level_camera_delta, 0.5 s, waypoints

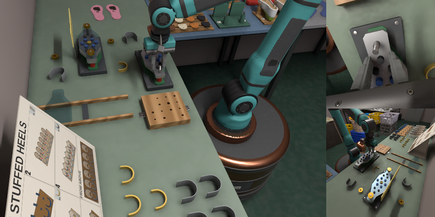R 27 672 878, 0 100 0, -96 0 -26, 30. Camera 1512, 5 72 69, 100 -7 0

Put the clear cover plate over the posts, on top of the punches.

R466456477500500500500
